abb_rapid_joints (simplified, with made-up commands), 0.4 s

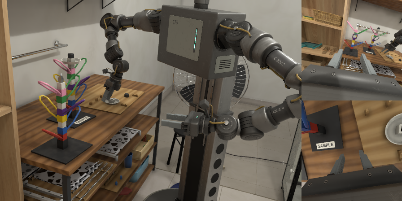R joints 61 79 -119 136 -31 -62 -3, 269 -440 99, 32 -18 -93, -81 -56 -17, 44. L joints 39 77 -103 128 32 14 -137, 379 235 267, 57 -82 -8, -82 -57 0, 54. Torso joints 827. Base. Camera 1026 981 703, -57 -75 -35, -81 58 8
T_ROB_R: MoveAbsJ [60.9,78.5,-119.0,135.6,-31.2,-61.7,-3.3], v10, fine, tool0;
T_ROB_R: g_MoveTo 43.9;
T_ROB_L: MoveAbsJ [39.4,76.6,-102.9,128.5,32.1,13.5,-136.7], v10, fine, tool0;
T_ROB_L: g_MoveTo 53.9;
Set_torso [826.9];
Set_base [0.0,0.0,0.0];

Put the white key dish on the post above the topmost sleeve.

T_ROB_R: MoveAbsJ [37.2,84.9,-123.9,132.3,28.6,-64.8,-50.4], v300, fine, tool0;
T_ROB_L: MoveAbsJ [39.4,76.6,-102.9,128.4,32.1,13.5,-136.6], v10, fine, tool0;
Set_base [0.3,0.0,0.0];
